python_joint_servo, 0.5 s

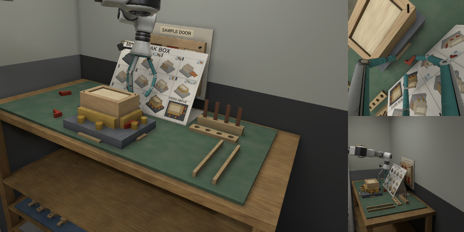R joints 52 86 -64 95 94 -89 36, 379 -607 111, -18 11 -98, 86 -47 -21, 67, tips 0 -40 199, 34 20 200, -35 20 199. Torso joints 471. Base. Camera -662 -538 456, 90 -20 -39, -19 -98 8
arm.servo_j([0.914, 1.504, -1.110, 1.655, 1.639, -1.545, 0.632])
arm.gripper.move(0.067)
arm.move_thumb(0.000, -0.040, 0.199)
arm.move_index(0.034, 0.020, 0.200)
arm.move_middle(-0.035, 0.020, 0.199)
torso.move(0.471)
base.move(0.000, 0.000, 0.000)

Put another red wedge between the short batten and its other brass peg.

arm.servo_j([0.881, 1.482, -1.129, 1.633, 1.617, -1.494, 0.637])
arm.gripper.move(0.068)
arm.move_index(0.035, 0.020, 0.199)
